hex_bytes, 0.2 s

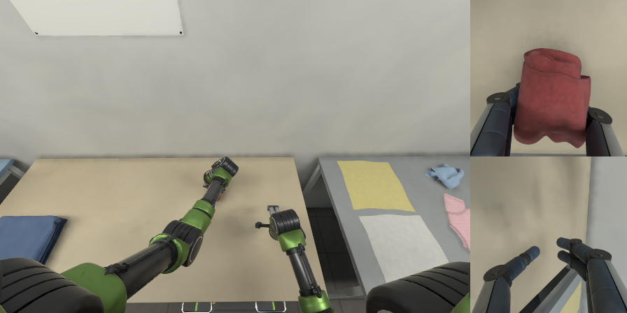R 162 828 326, 0 71 71, 0 -71 71, 26, tips 0 -22 146, 12 21 147, -12 21 147. L -101 884 483, 2 100 7, -100 1 9, 23, tips 0 20 146, 12 -20 147, -12 -19 147. Base. Head 0 52. Camera 1697, 0 78 62, 100 0 0

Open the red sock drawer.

800800800800800800CA780080080080080080080080080080C7FB7A8800800800D53800800800800800800800800800800800800800800
